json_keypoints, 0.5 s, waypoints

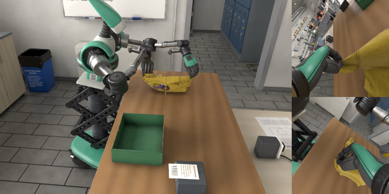R 339 -78 939, -8 -13 -99, 10 99 -13, 0, tips 18 43 123, 21 57 126, 5 56 126, -13 49 122, -28 51 110. L 650 -72 940, 25 1 -97, -26 96 -6, 0, tips 16 -46 122, 20 -58 126, 4 -55 124, -13 -51 122, -28 -52 110. Base. Camera 484 -1538 1597, -8 87 -49, 100 9 1
{"right": {"points": [348.4, -62.5, 1057.3, 337.7, -87.4, 940.0, 339.7, -67.7, 937.3], "thumb": [17.6, 43.1, 122.5], "index": [21.1, 57.4, 126.0], "middle": [4.9, 55.8, 125.6], "ring": [-12.9, 49.4, 121.9], "little": [-27.7, 51.1, 109.5]}, "left": {"points": [619.2, -72.6, 1056.5, 647.0, -61.9, 939.8, 652.2, -81.2, 941.0], "thumb": [15.6, -45.7, 121.6], "index": [20.0, -57.9, 125.6], "middle": [4.3, -55.0, 124.3], "ring": [-12.7, -51.0, 121.7], "little": [-28.0, -52.4, 109.7]}, "base": [0.0, 0.0, 0.000]}

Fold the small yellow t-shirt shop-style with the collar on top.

{"right": {"points": [344.2, -109.7, 1006.8, 335.2, -137.8, 890.1, 337.1, -118.1, 886.9], "thumb": [21.1, 79.2, 100.2], "index": [19.3, 31.6, 113.7], "middle": [5.0, 41.8, 118.3], "ring": [-12.9, 49.6, 121.1], "little": [-27.6, 51.5, 109.5]}, "left": {"points": [621.4, -123.3, 1005.7, 646.2, -113.1, 888.3, 651.3, -132.4, 889.4], "thumb": [20.6, -78.9, 100.4], "index": [19.7, -33.8, 114.0], "middle": [4.9, -45.0, 119.2], "ring": [-12.7, -51.6, 121.7], "little": [-27.9, -52.4, 109.7]}}
